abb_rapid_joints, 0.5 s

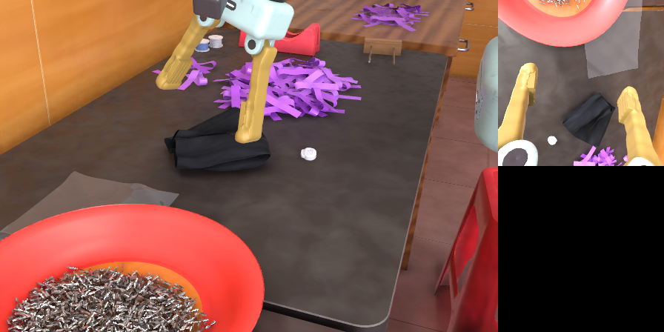R joints -38 42 74 -5 45 150, 410 260 805, 30 15 -94, 91 -33 23, 100. Torso joints 577. Camera 182 767 1026, 30 -83 -47, -94 -35 2
MoveAbsJ [-38.5,42.0,74.1,-5.4,44.9,150.0], vmax, fine, tool0;
g_MoveTo 100.0;
Set_torso [576.5];

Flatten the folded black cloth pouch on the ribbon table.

MoveAbsJ [-47.6,32.4,82.0,-2.0,59.8,150.7], vmax, fine, tool0;
